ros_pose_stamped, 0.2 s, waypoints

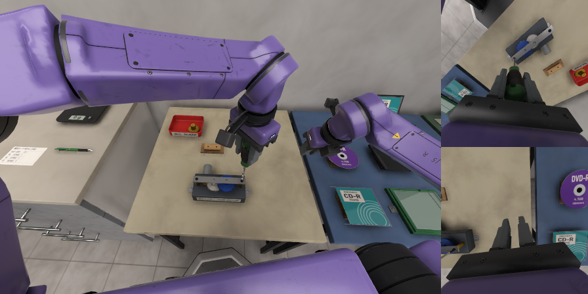R 397 -334 152, 30 -3 -95, -9 -100 0, 20. L 352 -111 241, 0 0 -100, 87 49 0, 33. Base. Head -8 52. Camera 124 -11 575, 61 -9 -79, -15 -99 0
right_pose: {position: {x: 0.3973, y: -0.3337, z: 0.1520}, orientation: {x: 0.987, y: -0.044, z: 0.154, w: 0.009}}
right_gripper: {position: 0.0197}
left_pose: {position: {x: 0.3520, y: -0.1109, z: 0.2405}, orientation: {x: -0.504, y: -0.864, z: 0.001, w: 0.001}}
left_gripper: {position: 0.0334}
base: {forward: 0.0000, left: 0.0000, turn_left: 0.000}
head: {pan: -0.146, tilt: 0.908}

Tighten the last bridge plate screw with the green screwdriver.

right_pose: {position: {x: 0.3979, y: -0.3339, z: 0.1518}, orientation: {x: 0.987, y: -0.044, z: 0.154, w: 0.009}}
left_pose: {position: {x: 0.3543, y: -0.1104, z: 0.2364}, orientation: {x: -0.646, y: -0.763, z: 0.001, w: 0.001}}
left_gripper: {position: 0.0005}
